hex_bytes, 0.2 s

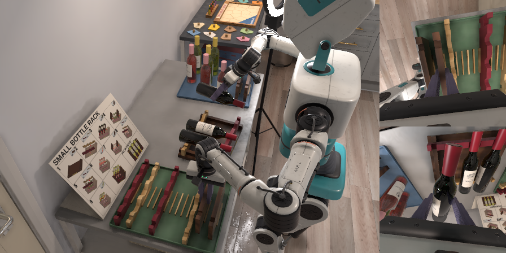R 120 870 1191, -47 86 18, -55 -13 -82, 57. L 51 974 696, 0 100 0, -96 0 29, 15. Base. Camera 1060, 0 67 75, 100 1 0

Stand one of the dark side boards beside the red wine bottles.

9308F0989832856626A18800800800800800800FFF800800800
